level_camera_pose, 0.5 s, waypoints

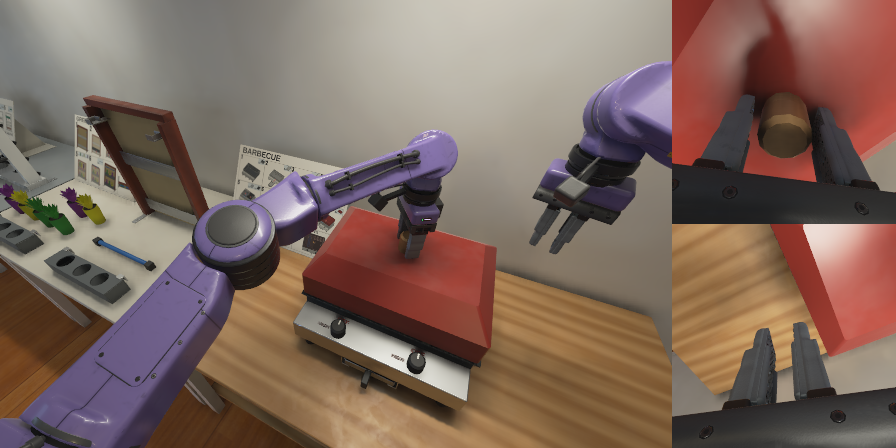R 342 317 327, 0 100 0, -76 0 65, 18. L 157 433 437, 0 100 0, -11 0 99, 50. Base. Camera 1444, 0 65 76, 100 0 0
R586579332500600500424500565018 L539608359500600500489500599050 B500500500

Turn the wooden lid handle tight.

L539608359500600500404500527050
